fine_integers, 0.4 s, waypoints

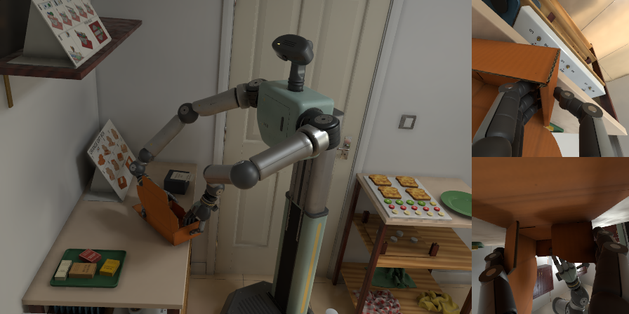R 539 -244 895, -21 81 -54, -97 -25 1, 126, tips 0 -83 141, 23 74 147, 0 78 145, -23 79 144. L 471 -41 896, 40 -11 -91, -19 96 -20, 4, tips 0 12 143, 23 -9 144, 0 -9 145, -23 -9 146. Base. Camera 1047 1286 1972, -45 -78 -44, -88 46 8
53913,-24429,89469,-18445,14464,10174,12610,0,-8296,14070,2303,7440,14651,0,7773,14511,-2303,7944,14355,47101,-4123,89619,-3204,27142,-2190,361,0,1207,14260,2303,-924,14380,0,-925,14485,-2303,-933,14557,0,0,0

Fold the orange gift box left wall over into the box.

53754,-24064,89410,-18478,14399,10202,12010,0,-4692,15121,2303,5396,15126,0,5698,15093,-2303,6037,14989,47234,-4419,89728,-3269,27120,-2274,0,0,-684,13299,2303,-333,14079,0,-59,14137,-2303,374,14010,7,-1,1
